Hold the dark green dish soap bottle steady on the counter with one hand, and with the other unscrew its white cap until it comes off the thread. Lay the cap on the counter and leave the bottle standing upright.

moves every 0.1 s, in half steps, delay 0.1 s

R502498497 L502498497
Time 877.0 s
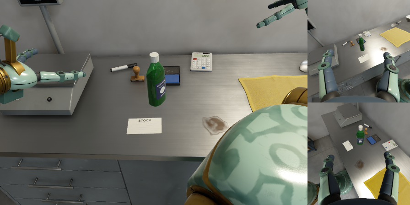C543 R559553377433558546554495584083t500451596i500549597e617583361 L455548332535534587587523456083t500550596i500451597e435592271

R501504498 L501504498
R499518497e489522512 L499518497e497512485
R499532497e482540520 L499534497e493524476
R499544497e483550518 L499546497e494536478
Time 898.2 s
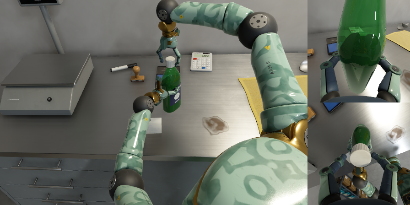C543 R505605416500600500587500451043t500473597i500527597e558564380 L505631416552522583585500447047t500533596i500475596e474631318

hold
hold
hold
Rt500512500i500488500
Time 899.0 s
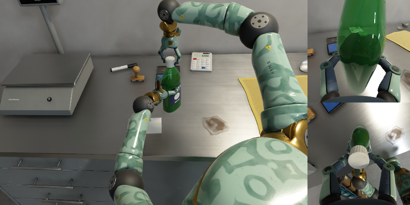C543 R506606416500600500587500451029t500480596i500520597e558564380 L505631416552522583585500447047t500533596i500475596e474631318

Rt500532481i500460471
Rt500533477i500458464
R502498497t500533477i500458463
Rt500527484i500461473
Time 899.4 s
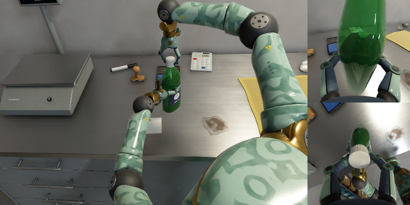C543 R506606416500600500587500451024t500483596i500519596e558564380 L505631416552522583585500447047t500533596i500475596e474631318

Rt500520491i500468483
Rt500516494i500474489
Lt500476496
hold
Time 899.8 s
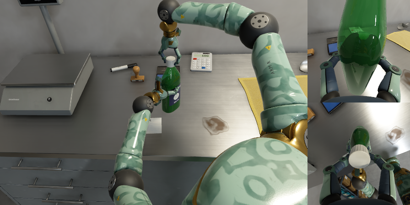C543 R506606416500600500587500451025t500483596i500519596e558564380 L505631416552522583585500447047t500533596i500475596e474631318

hold
hold
hold
hold
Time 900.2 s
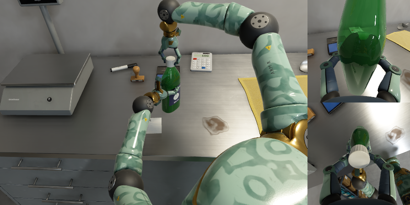C543 R506606416500600500587500451026t500482596i500519597e558564380 L505631416552522583585500447047t500533596i500475596e474631318

Rt500514496i500480493
Rt500505499i500493499
Rt500499500i500501500
Rt500497500i500503500
Rt500496500i500505500
Rt500488500i500511500
Ri500509500
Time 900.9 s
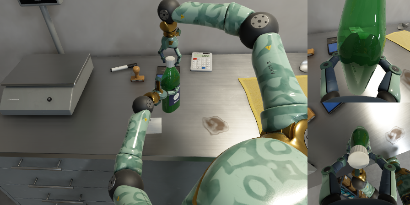C543 R506606416500600500587500451035t500477597i500523597e558564380 L505631416552522583585500447047t500533596i500475596e474631318

Rt500494500
Ri500502500
hold
hold
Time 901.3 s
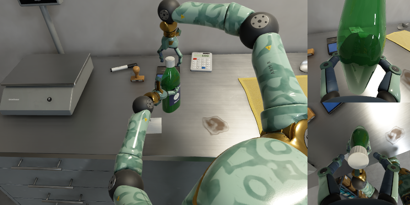C543 R506606416500600500587500451050t500469597i500530597e559564380 L505631416552522583585500447047t500533596i500475596e474631318

hold
Rt500512500i500488500
hold
R499496497t500511500i500488500
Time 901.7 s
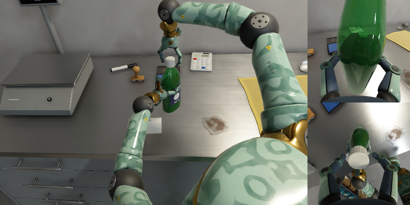C543 R506606416500600500587500451039t500475597i500525597e559564380 L505631416552522583585500447047t500533596i500475596e474631318

Rt500506498i500492498
Rt500517494i500476490
Rt500528484i500462474
R500498496t500533478i500458464
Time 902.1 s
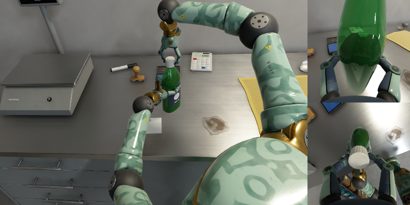C543 R506606416500600500587500451026t500481596i500519596e558564380 L505631416552522583585500447047t500533596i500475596e474631318

Ri500459465
Ri500458464
hold
hold
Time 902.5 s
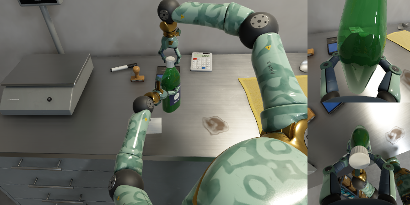C543 R506606416500600500587500451025t500483595i500519596e558564380 L505631416551522583585500447047t500533596i500475596e474631318

hold
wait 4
R500496496500478500500
R500496496502452501500
R500496496502424501500
